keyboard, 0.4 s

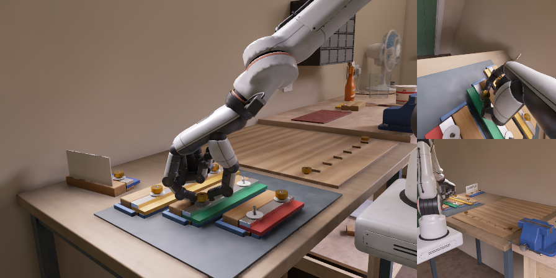R -24 282 642, 1 100 0, -97 1 22, 6, tips 18 46 155, 30 83 157, 9 63 99, -14 58 88, -31 58 79. Camera 317, -1 24 97, 100 4 0

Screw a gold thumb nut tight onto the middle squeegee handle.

> x1 thumb 1 -9 3 index -3 9 3
